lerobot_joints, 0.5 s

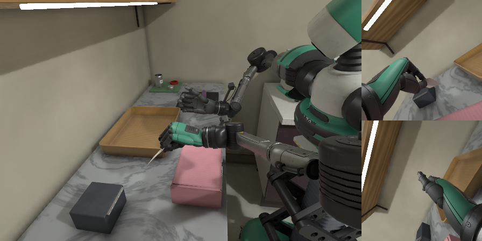R joints 90 87 -119 136 120 65 48, 482 -249 217, 73 61 30, 65 -76 -2, 0, tips 64 96 80, 23 80 105, 5 84 111, -13 78 105, -32 68 91. L joints 114 34 -118 120 1 -68 111, 571 0 182, 69 -16 -71, -69 18 -71, 0, tips 15 -36 124, 17 -48 124, 6 -44 67, -10 -42 59, -22 -41 54. Torso joints 223. Base. Camera 523 535 564, -2 -88 -48, -100 5 -5
{"right_j1.pos": 89.6, "right_j2.pos": 87.0, "right_j3.pos": -119.3, "right_j4.pos": 135.9, "right_j5.pos": 120.3, "right_j6.pos": 65.2, "right_j7.pos": 47.7, "right_grip.pos": 0, "right_thumb_x.pos": 64.2, "right_thumb_y.pos": 95.8, "right_thumb_z.pos": 79.5, "right_index_x.pos": 23.2, "right_index_y.pos": 80.3, "right_index_z.pos": 104.7, "right_middle_x.pos": 4.7, "right_middle_y.pos": 84.4, "right_middle_z.pos": 111.0, "right_ring_x.pos": -12.9, "right_ring_y.pos": 78.0, "right_ring_z.pos": 105.5, "right_little_x.pos": -31.9, "right_little_y.pos": 68.3, "right_little_z.pos": 91.0, "left_j1.pos": 113.7, "left_j2.pos": 33.7, "left_j3.pos": -118.0, "left_j4.pos": 120.5, "left_j5.pos": 1.0, "left_j6.pos": -68.1, "left_j7.pos": 111.2, "left_grip.pos": 0, "left_thumb_x.pos": 14.9, "left_thumb_y.pos": -36.2, "left_thumb_z.pos": 124.3, "left_index_x.pos": 17.2, "left_index_y.pos": -47.6, "left_index_z.pos": 124.5, "left_middle_x.pos": 6.4, "left_middle_y.pos": -44.3, "left_middle_z.pos": 66.7, "left_ring_x.pos": -9.7, "left_ring_y.pos": -41.7, "left_ring_z.pos": 58.9, "left_little_x.pos": -21.6, "left_little_y.pos": -40.6, "left_little_z.pos": 53.8, "t1.pos": 223.3, "forward.pos": 0.0, "left.pos": 0.0, "turn_left.pos": 0.0}

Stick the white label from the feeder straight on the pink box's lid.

{"right_j1.pos": 89.7, "right_j2.pos": 87.1, "right_j3.pos": -119.2, "right_j4.pos": 136.1, "right_j5.pos": 120.5, "right_j6.pos": 65.1, "right_j7.pos": 47.5, "right_grip.pos": 0, "right_thumb_x.pos": 63.9, "right_thumb_y.pos": 95.3, "right_thumb_z.pos": 80.2, "right_index_x.pos": 23.2, "right_index_y.pos": 80.8, "right_index_z.pos": 104.8, "right_middle_x.pos": 4.6, "right_middle_y.pos": 84.5, "right_middle_z.pos": 110.6, "right_ring_x.pos": -12.9, "right_ring_y.pos": 77.9, "right_ring_z.pos": 105.4, "right_little_x.pos": -31.7, "right_little_y.pos": 68.1, "right_little_z.pos": 91.1, "left_j1.pos": 111.9, "left_j2.pos": 25.0, "left_j3.pos": -114.6, "left_j4.pos": 135.2, "left_j5.pos": 5.5, "left_j6.pos": -92.0, "left_j7.pos": 112.3, "left_grip.pos": 0, "left_thumb_x.pos": 15.9, "left_thumb_y.pos": -41.1, "left_thumb_z.pos": 123.1, "left_index_x.pos": 17.2, "left_index_y.pos": -44.6, "left_index_z.pos": 123.5, "left_middle_x.pos": 6.4, "left_middle_y.pos": -44.4, "left_middle_z.pos": 66.7, "left_ring_x.pos": -9.7, "left_ring_y.pos": -41.8, "left_ring_z.pos": 58.7, "left_little_x.pos": -21.1, "left_little_y.pos": -40.3, "left_little_z.pos": 54.1, "t1.pos": 222.3, "forward.pos": 0.0, "left.pos": -0.1, "turn_left.pos": 0.0}
